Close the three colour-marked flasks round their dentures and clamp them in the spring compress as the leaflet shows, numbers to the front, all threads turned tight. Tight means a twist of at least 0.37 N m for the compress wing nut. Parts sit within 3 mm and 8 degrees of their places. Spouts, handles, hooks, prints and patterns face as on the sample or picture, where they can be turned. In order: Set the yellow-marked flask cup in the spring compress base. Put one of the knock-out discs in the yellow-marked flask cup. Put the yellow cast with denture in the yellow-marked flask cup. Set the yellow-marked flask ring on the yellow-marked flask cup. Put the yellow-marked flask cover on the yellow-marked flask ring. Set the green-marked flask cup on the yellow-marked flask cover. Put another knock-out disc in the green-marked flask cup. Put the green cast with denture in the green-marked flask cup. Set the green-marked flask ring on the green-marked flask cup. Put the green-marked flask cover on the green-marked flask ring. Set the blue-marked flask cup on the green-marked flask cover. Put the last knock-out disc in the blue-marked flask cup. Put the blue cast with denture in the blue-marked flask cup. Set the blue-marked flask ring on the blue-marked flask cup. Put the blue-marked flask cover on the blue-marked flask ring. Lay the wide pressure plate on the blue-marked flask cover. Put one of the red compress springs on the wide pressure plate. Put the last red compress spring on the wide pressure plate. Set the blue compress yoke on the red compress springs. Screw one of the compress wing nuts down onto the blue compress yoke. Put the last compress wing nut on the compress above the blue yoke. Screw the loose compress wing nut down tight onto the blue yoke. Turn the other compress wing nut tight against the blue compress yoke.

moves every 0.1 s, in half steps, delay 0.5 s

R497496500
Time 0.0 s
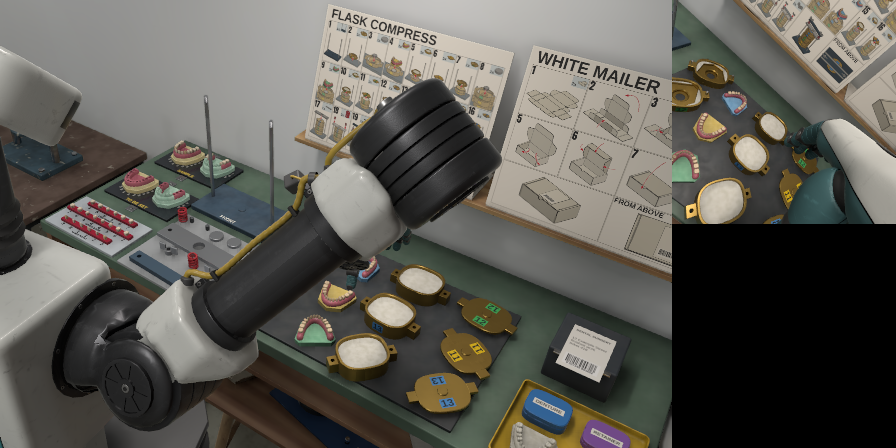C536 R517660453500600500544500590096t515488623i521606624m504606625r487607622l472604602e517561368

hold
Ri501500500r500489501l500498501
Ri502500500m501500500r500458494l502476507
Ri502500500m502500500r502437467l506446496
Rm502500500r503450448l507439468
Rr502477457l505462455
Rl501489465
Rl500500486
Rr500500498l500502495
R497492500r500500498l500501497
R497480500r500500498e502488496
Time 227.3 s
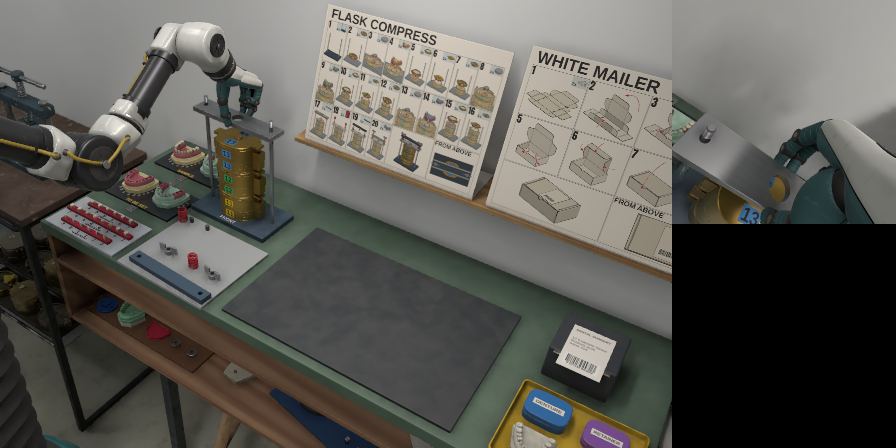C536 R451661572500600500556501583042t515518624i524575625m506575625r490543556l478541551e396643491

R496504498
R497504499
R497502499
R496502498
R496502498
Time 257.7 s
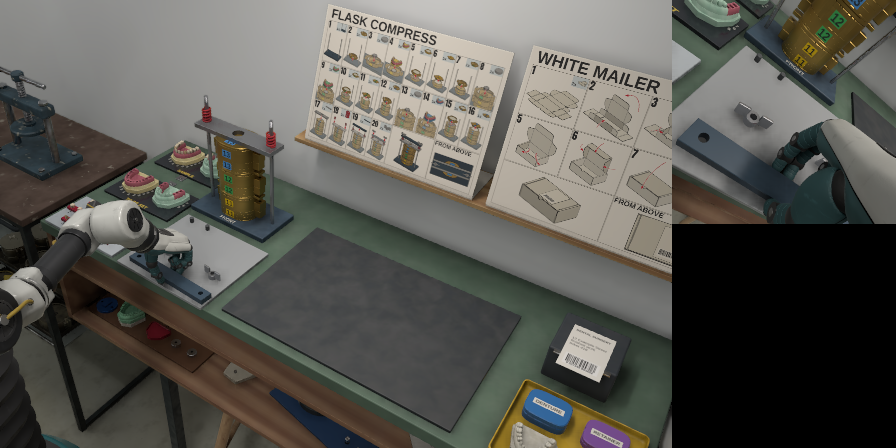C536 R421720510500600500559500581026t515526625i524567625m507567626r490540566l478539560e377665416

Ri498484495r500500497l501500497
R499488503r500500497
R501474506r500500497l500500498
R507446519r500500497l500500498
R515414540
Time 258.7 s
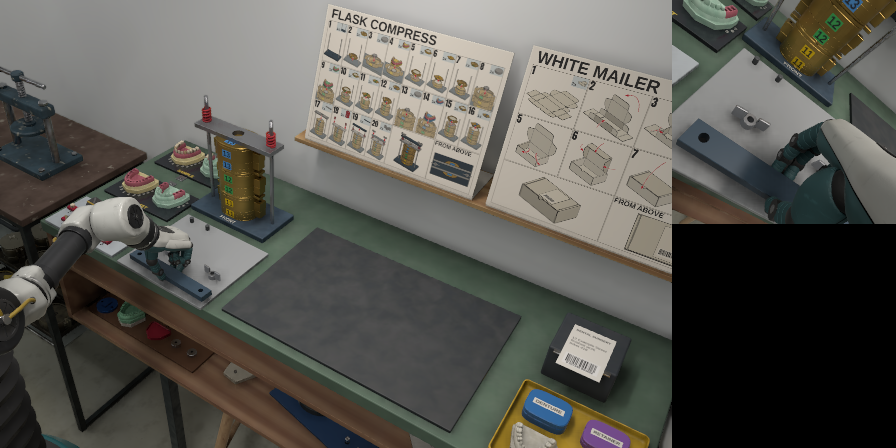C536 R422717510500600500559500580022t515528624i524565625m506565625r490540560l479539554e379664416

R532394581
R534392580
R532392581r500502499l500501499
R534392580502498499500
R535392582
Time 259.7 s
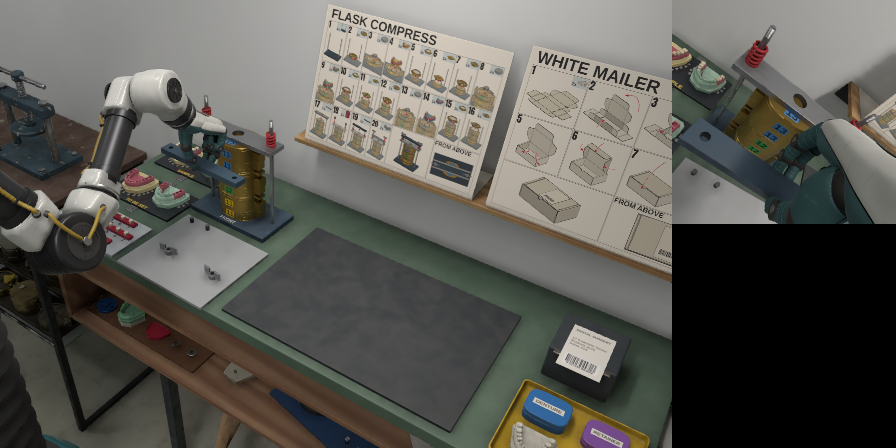C536 R437670545500600500558501582022t515528624i523565625m506565625r490543556l478542551e397659459

R533484555
R520496534502500499500
R508498514
R499494503t503534486
hold
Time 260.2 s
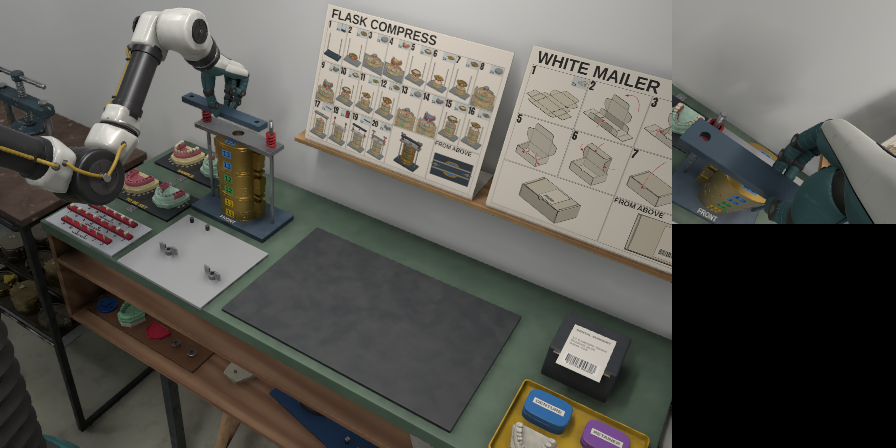C536 R447650564500600499556500583022t515528624i523565625m506565625r490543556l478542551e398645487

hold
hold
hold
R497492495
hold
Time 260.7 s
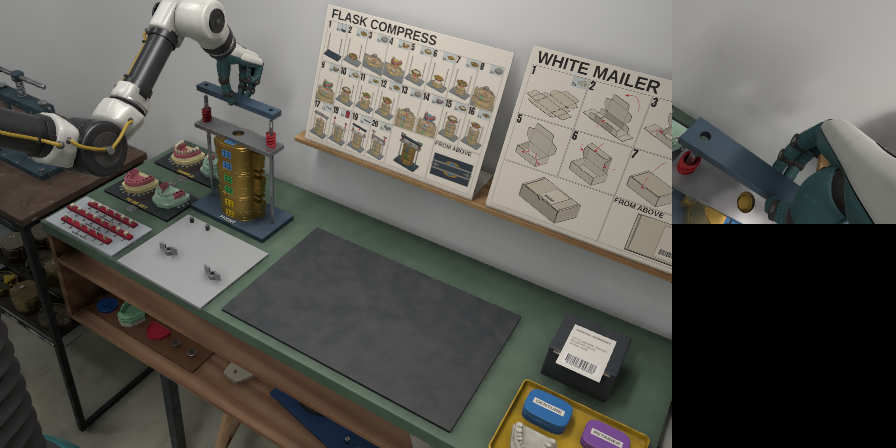C536 R452649573500600500556500583022t515528624i523565625m506565625r490543556l478542551e398638495

R497490495
hold
hold
R496494498
R496498498500498500500
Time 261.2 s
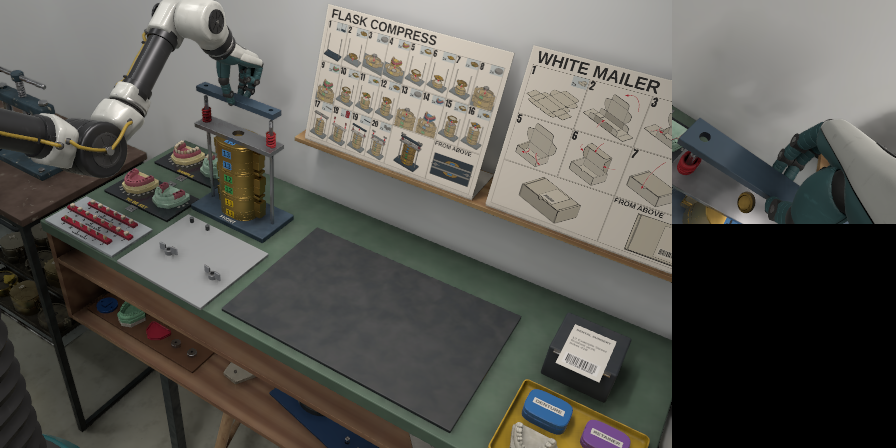C536 R452649572500600500556500583022t515528624i523565625m506565625r490543556l478542551e397638495

R495504496
R495504496500498500500
R495506496
R496504498t502533486
R497506499
R496504500
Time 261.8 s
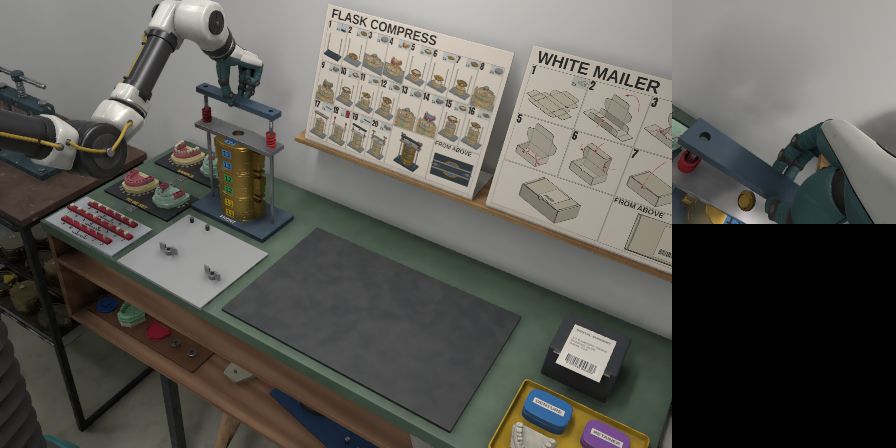C536 R452650572500600500556500583022t515528624i523565625m506565625r490543556l478542551e398639494

R495506499
R496504498
R496506498
R497504499
R496506498
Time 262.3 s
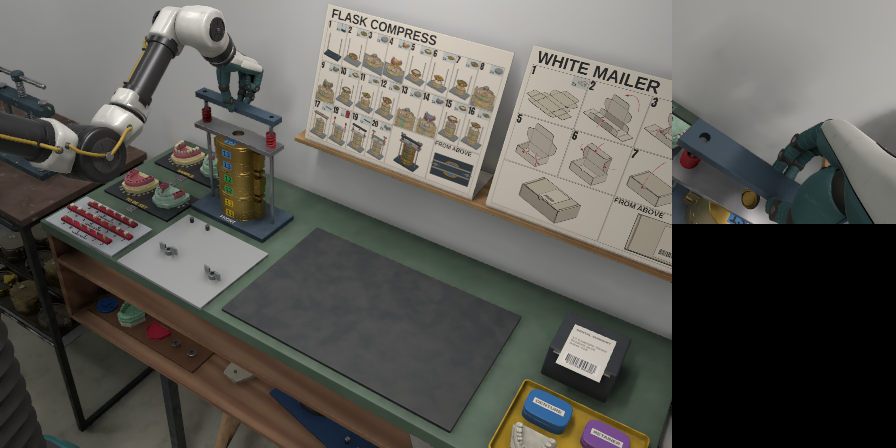C536 R452653572500600500555500583022t514528624i523565625m506565625r490543556l478542551e397640493

R496504498
R496504498
R496504498
R496506498
R496506498
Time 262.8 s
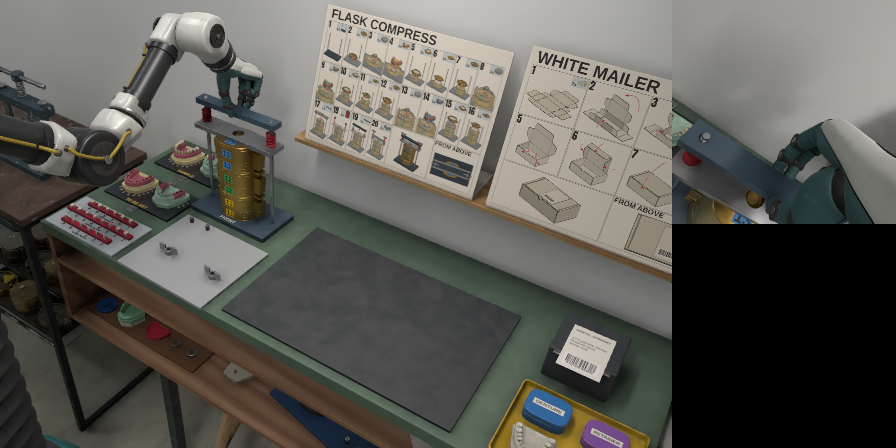C536 R451656572500600500555500583022t514528624i523565625m506565625r490543556l478542551e397641492

hold
hold
Rt502524492i499488496m500488495
R497494499t500507498i500496499m500496499
Rt500499500i500501500m500501500
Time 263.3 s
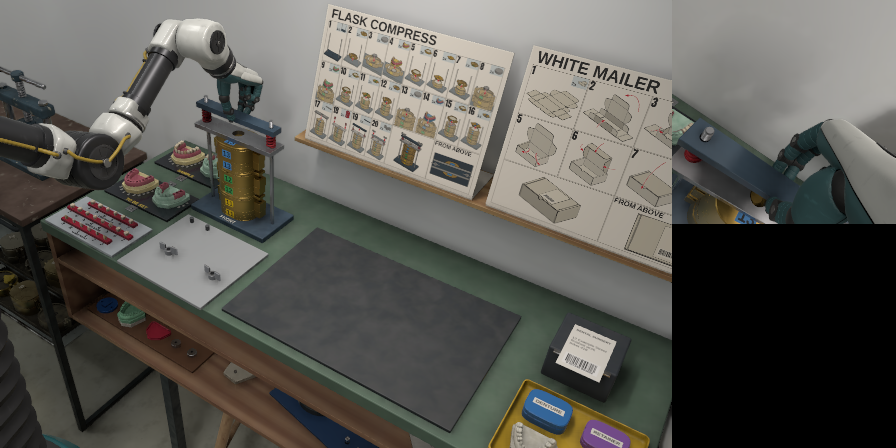C536 R451659572500600500555500583022t514528624i523565625m506565625r490543556l478542551e396642491

Rt500497500i500503500m500503500
R496494498t500495500i499505500m500505500
Rt500495500i500506500m500506500r500499502l500499501
Ri500503500m500503500r500498506l501498505
Rt501499500r500499504l500498504
Ri501499500r500497504l501499506
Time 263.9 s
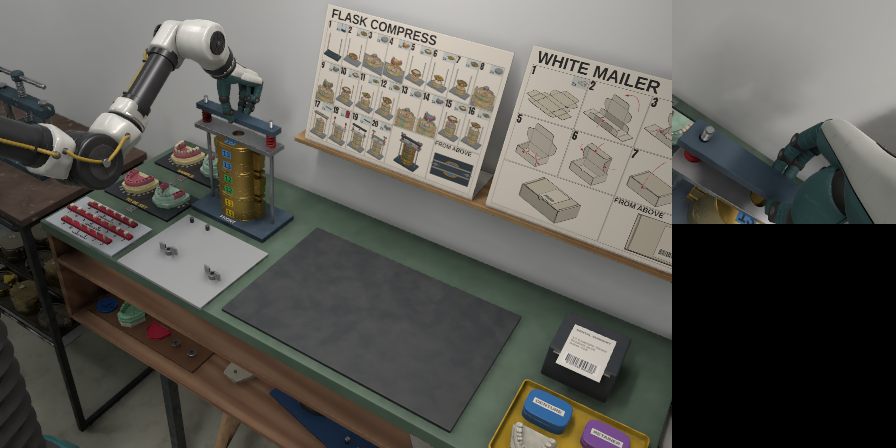C536 R451659572500600500556500583025t514527624i523566625m506566626r490543556l478542551e396642491

R496484498r500499505
R495462496l501500504
R485448483500498500500r500501503l500500502
R469454463500496500500
R450468436500494500500t500488500i500513500m500512500r500500501
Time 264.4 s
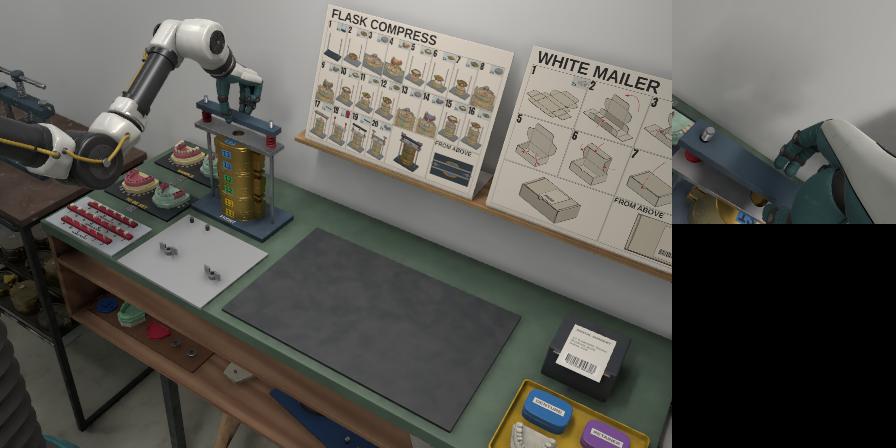C536 R451659572500600500555500583036t514521624i523572625m506572625r490541560l478540554e396642491

R435482415500492500500t500476500i500525500m500524500
R430504409500490500500t500468499i499528500m500532500
R431534415498488501500
R438566427498488501500i500508499
R446590437498488501500i500505498
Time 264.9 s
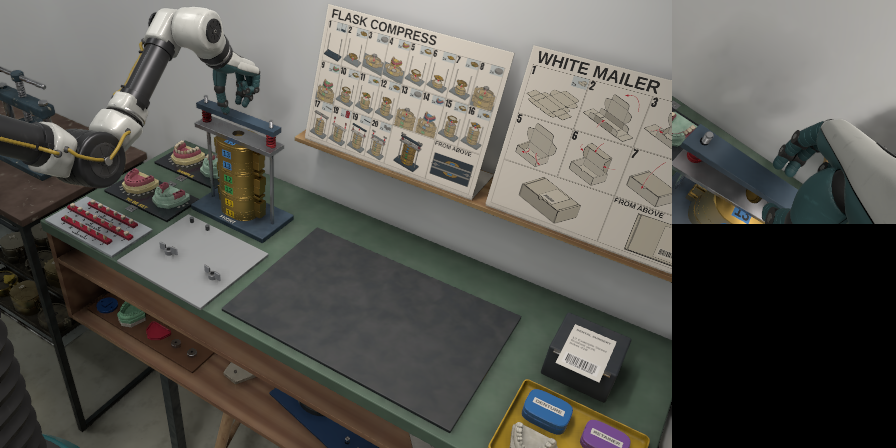C536 R449652569500600500555500584035t515522624i524571625m506572625r490540565l479539559e397642491

R450604444499488503500i500504499
R455610448499488503500
R457610451500488500500
R456612454500488500500
R456612454500488500500
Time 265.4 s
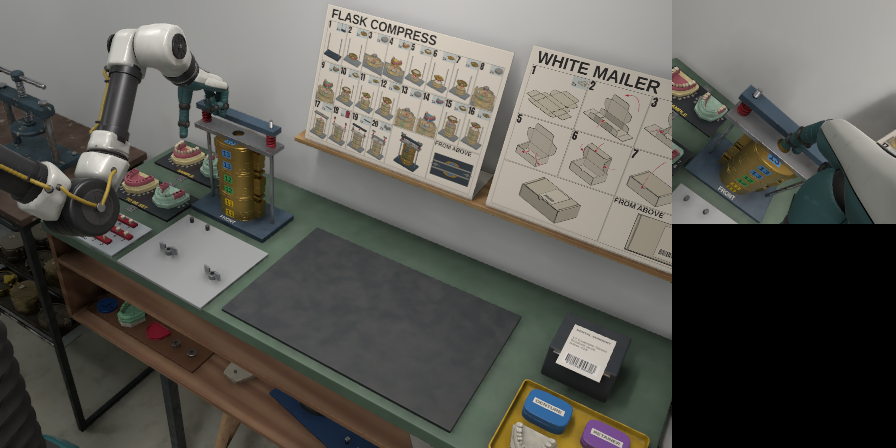C536 R435656550501600500548499588096t515488623i523602625m506606626r490540566l478539559e398655470

R456610454500490500500
R461600458500490500500
R468582466500492500500
R478554478500494500500
hold
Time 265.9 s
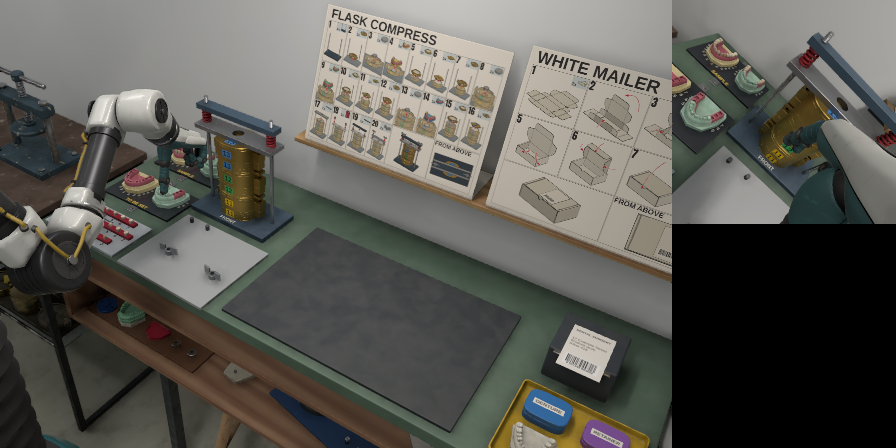C536 R425682538500600500539500592096t515487623i523606624m506606626r490540566l478539559e391664446

hold
R499498503
hold
hold
Ri499500500m499493500
